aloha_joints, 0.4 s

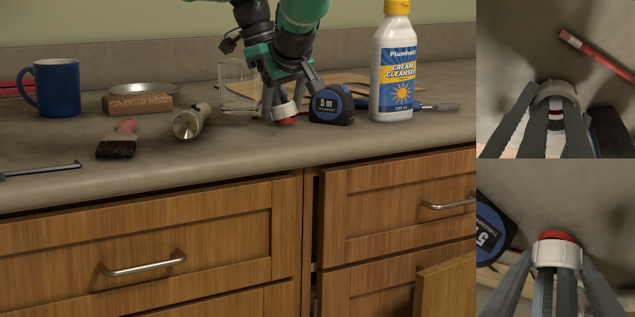R joints -35 32 45 7 -37 -31, 454 140 1080, 49 43 -76, -82 53 -22, 54. L joints 1 35 48 -162 79 91, 455 138 1070, 9 -30 -95, 99 10 7, 15. Torso joints 593. Base. Camera -663 -575 1349, 78 57 -27, 59 -81 0
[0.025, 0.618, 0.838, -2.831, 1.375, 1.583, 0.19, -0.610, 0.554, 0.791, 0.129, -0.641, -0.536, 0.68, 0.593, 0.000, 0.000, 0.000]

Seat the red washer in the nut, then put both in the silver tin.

[0.029, 0.617, 0.853, -2.832, 1.397, 1.477, 0.22, -0.607, 0.553, 0.786, 0.123, -0.636, -0.539, 0.56, 0.593, 0.000, 0.000, 0.000]
